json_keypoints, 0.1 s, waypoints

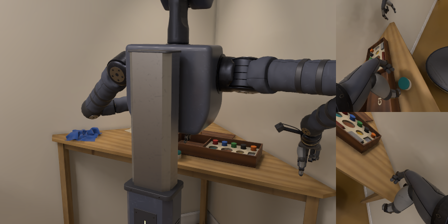R 290 -408 93, 0 0 -100, 100 0 0, 71, tips 15 4 124, 24 90 125, 6 90 125, -10 41 66, -21 39 60. L 375 137 92, 0 0 -100, -18 98 0, 57, tips 15 -11 125, 23 -83 126, 6 -83 125, -10 -40 66, -21 -39 60. Base. Camera -849 -402 550, 87 42 -24, 44 -90 1
{"right": {"points": [290.5, -408.1, 212.5, 245.0, -408.2, 92.6, 335.8, -407.8, 92.5], "thumb": [15.3, 3.7, 124.2], "index": [23.9, 89.5, 125.4], "middle": [6.5, 89.6, 125.3], "ring": [-9.8, 40.6, 66.0], "little": [-21.1, 39.0, 59.7]}, "left": {"points": [374.7, 136.8, 211.8, 368.0, 174.5, 91.8, 381.9, 98.8, 91.9], "thumb": [14.8, -10.9, 124.6], "index": [23.4, -82.7, 125.7], "middle": [6.1, -82.8, 125.1], "ring": [-9.9, -40.5, 65.6], "little": [-21.5, -38.7, 59.7]}, "base": [0.0, 0.0, 0.000]}

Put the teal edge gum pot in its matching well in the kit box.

{"right": {"points": [291.6, -407.8, 212.2, 246.3, -407.8, 92.3, 336.6, -407.9, 92.1], "thumb": [15.4, 2.4, 124.2], "index": [23.9, 90.0, 125.4], "middle": [6.5, 90.5, 125.3], "ring": [-9.9, 40.6, 66.0], "little": [-20.8, 38.9, 59.7]}, "left": {"points": [369.7, 142.0, 185.5, 362.8, 179.6, 65.5, 376.6, 104.4, 65.5], "thumb": [14.9, -11.5, 124.5], "index": [23.4, -82.4, 125.7], "middle": [6.6, -82.5, 125.1], "ring": [-9.9, -40.4, 65.5], "little": [-21.1, -39.3, 59.3]}, "base": [-0.2, 0.0, 0.000]}
